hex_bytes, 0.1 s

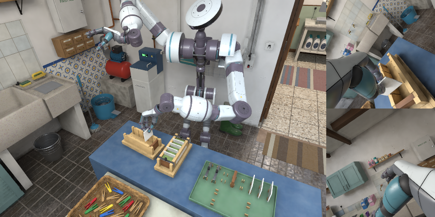R -437 355 1216, -85 29 -44, -52 -39 75, 119, tips 21 -14 152, 30 130 154, 6 130 155. L -140 844 948, -20 94 -28, 83 1 -56, 0, tips 21 -49 153, 30 -66 154, 6 -68 154. Base. Camera 1024, -3 58 81, 100 5 0

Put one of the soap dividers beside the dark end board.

80080080080080080000080080080080080080080080080080B80182282E7E77EFFFF800800800800800800800800800800800800
